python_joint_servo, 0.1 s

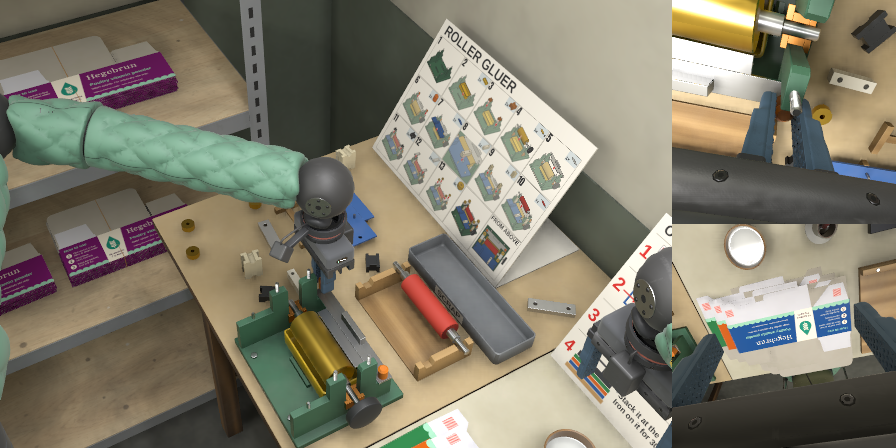R joints 98 28 -85 100 -82 97 -107, 751 2 304, 0 0 -100, 0 -100 0, 110. L joints 90 78 -97 118 86 -83 -140, 629 481 91, 0 0 -100, 0 100 0, 15. Torso joints 625. Base. Camera 226 -247 1103, 35 59 -73, 87 -49 1
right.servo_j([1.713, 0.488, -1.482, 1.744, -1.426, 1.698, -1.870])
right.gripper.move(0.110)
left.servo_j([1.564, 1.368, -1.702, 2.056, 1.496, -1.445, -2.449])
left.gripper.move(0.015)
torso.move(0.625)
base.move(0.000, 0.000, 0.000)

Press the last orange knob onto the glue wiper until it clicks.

right.servo_j([1.713, 0.487, -1.483, 1.743, -1.426, 1.698, -1.871])
left.servo_j([1.558, 1.367, -1.704, 2.054, 1.493, -1.440, -2.449])
left.gripper.move(0.000)
